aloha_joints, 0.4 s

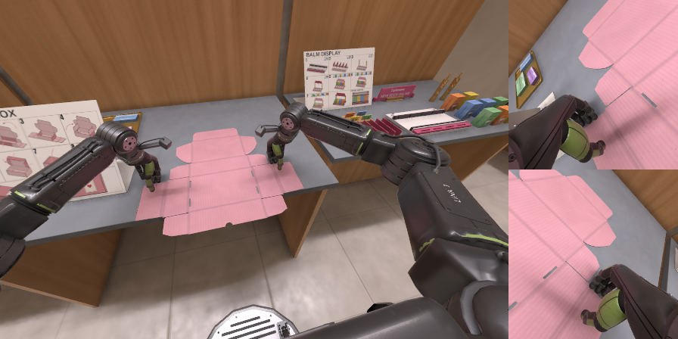R joints 78 39 -80 78 70 -73 32, 575 -219 873, -29 -3 -96, 95 14 -29, 41, tips 15 19 124, 21 76 126, 4 74 126, -12 75 122, -28 77 109. L joints 71 35 -67 78 58 -85 35, 575 223 874, -31 9 -95, -95 1 31, 40, tips 15 -19 124, 21 -75 126, 4 -74 125, -12 -75 122, -28 -77 109. Torso joints 385. Base. Camera 98 -20 1356, 68 -16 -71, -23 -97 0
[1.233, 0.614, -1.171, 1.356, 1.004, -1.482, 0.614, 0.42, 0.015, -0.019, 0.124, 0.021, -0.075, 0.126, 0.004, -0.074, 0.125, -0.012, -0.075, 0.122, -0.028, -0.077, 0.109, 1.359, 0.689, -1.397, 1.368, 1.229, -1.272, 0.552, 0.43, 0.015, 0.019, 0.124, 0.021, 0.076, 0.126, 0.004, 0.074, 0.126, -0.012, 0.075, 0.122, -0.028, 0.077, 0.109, 0.385, 0.000, 0.000, 0.000]

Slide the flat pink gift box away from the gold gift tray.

[1.232, 0.608, -1.174, 1.342, 1.006, -1.480, 0.608, 0.42, 0.015, -0.019, 0.124, 0.021, -0.074, 0.125, 0.004, -0.074, 0.126, -0.012, -0.075, 0.122, -0.028, -0.078, 0.109, 1.358, 0.682, -1.398, 1.356, 1.231, -1.272, 0.547, 0.42, 0.015, 0.019, 0.124, 0.021, 0.074, 0.126, 0.004, 0.075, 0.125, -0.012, 0.075, 0.122, -0.028, 0.077, 0.110, 0.385, -0.031, -0.001, 0.002]
